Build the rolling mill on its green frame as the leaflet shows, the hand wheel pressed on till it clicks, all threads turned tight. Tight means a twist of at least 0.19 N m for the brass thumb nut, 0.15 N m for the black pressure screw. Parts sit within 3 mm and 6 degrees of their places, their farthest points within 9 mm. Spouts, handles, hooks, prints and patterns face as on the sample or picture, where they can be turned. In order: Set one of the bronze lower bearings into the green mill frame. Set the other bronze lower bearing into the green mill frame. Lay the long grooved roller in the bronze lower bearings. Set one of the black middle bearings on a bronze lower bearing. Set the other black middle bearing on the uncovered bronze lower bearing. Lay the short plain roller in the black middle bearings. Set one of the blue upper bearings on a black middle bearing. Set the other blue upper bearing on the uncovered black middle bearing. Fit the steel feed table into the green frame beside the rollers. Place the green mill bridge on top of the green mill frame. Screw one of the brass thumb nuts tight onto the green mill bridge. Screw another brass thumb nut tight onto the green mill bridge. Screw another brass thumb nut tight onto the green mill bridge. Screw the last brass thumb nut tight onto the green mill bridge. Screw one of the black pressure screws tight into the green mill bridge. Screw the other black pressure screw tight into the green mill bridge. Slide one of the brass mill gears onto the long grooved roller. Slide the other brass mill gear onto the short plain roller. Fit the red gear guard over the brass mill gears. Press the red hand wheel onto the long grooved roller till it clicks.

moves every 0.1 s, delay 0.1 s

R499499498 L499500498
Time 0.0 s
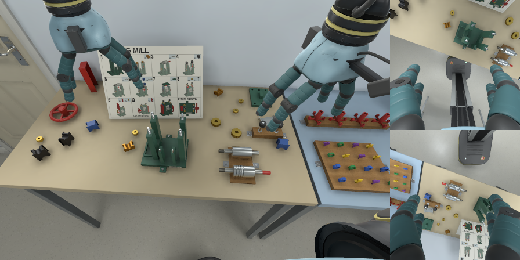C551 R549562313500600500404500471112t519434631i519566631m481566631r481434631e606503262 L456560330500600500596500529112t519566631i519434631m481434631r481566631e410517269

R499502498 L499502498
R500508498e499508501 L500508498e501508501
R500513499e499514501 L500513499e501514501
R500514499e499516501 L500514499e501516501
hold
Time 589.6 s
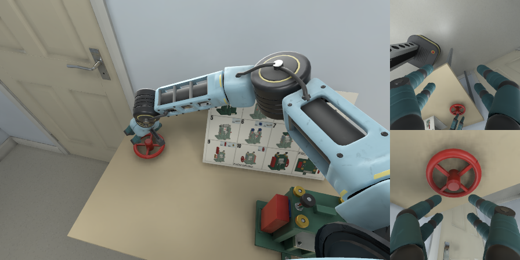C551 R455634356470590532427500431043t518470631i519530631m481530631r481470631e540554320 L387588271501600500427500569072t518544631i519456631m481456631r481543631e380550196

R502513502
R502521502500501501500
R501525502
R502525502
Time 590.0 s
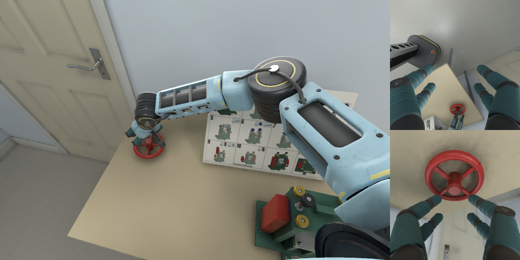C551 R455638356470590532427500432043t518470631i519530631m481530631r481470631e540556320 L387588271501600500427500569072t519544631i519456631m481456631r481543631e380550196

R501524500e492513495
R501520499500500500500
R501516499 L502499499
hold
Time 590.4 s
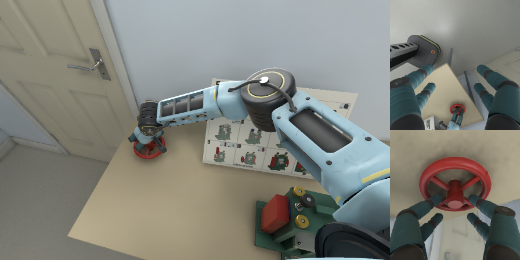C551 R455646357470590532427500432043t518470631i519530631m481530631r481470631e537561318 L387588271500600500427500569072t519544631i519456631m481456631r481543631e381550196

Rt500506500i500494500m500494500r500506500
R502501499t500512500i500488500m500488500r500512500
Rt500512500m500488500
Rt500511500i500488500m500488500r500512500
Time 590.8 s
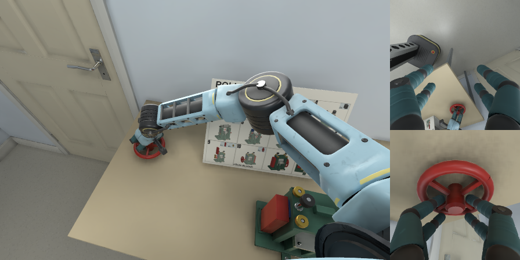C551 R455648357470590532427500432029t518478631i519523631m481523631r481477631e537563318 L388588271501600500427500569072t519544631i519456631m481456631r481543631e381550196

Rt500503498i500494498m500495498r500505498
Rt500511495i500480492m500485493r500515493
Rt500519490i500468484m500476486r500525486
Rt500522490i500467482m500476486r500524486
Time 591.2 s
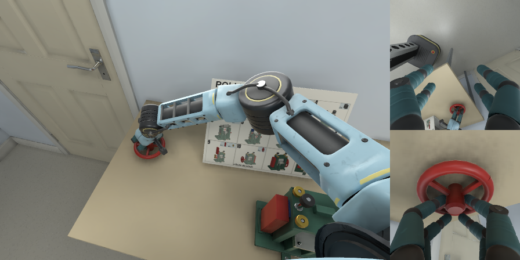C551 R455648357470590532427500432024t518480631i519521631m481510627r481490627e537563318 L388588271501600500427500569072t519544631i519456631m481456631r481543631e381550196

Rt500524490i500465482m500482490r500518490
Rt500518494i500473488m500490496r500510496
Rt500511497i500482494m500498501r500501501
Ri500483494m500499500
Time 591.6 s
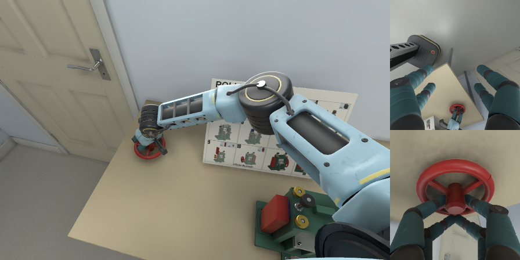C551 R455648357470590532427500432023t518481630i519520631m481506626r481494626e537563318 L388588271501600500427500569072t519544631i519456631m481456631r481543631e381550196

hold
R501499499
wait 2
R501498499
hold
R501497499
R501496499
R501494499t501513496i500481493m500496498r500504498
R502492499t501515495i500477491m500493497r500507497
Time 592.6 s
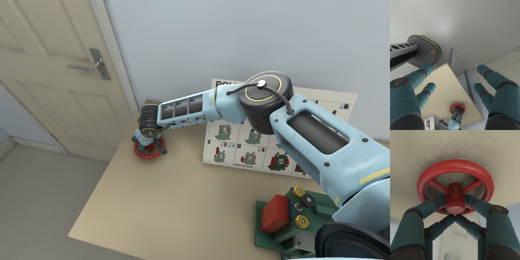C551 R455648357470590532427500432024t518481631i519521631m481507627r481493627e537563318 L388588271501600500427500569072t519544631i519456631m481456631r481543631e381550196

R502483499t500517494i500473489m500490495r500510495
R502470499t500519492i500470486m500487493r500513493
R502450499t500521491i500467484m500484491r500515491
R502433499t500523490i500465481m500482489r500518489
